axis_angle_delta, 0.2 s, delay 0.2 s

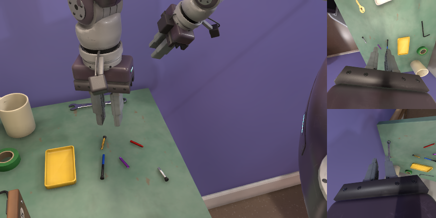R 539 -208 196, 61 -2 -79, -57 68 -46, 22. L 478 93 212, 0 0 -100, 93 37 0, 22. Camera 166 476 614, 36 -70 -62, -89 -46 1

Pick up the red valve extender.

right position: 0.7 0.0 0.5; rotation: -0.52 -0.61 0.60 11.4
left position: 0.3 -2.0 -1.1; rotation: -0.01 0.01 -1.00 12.8
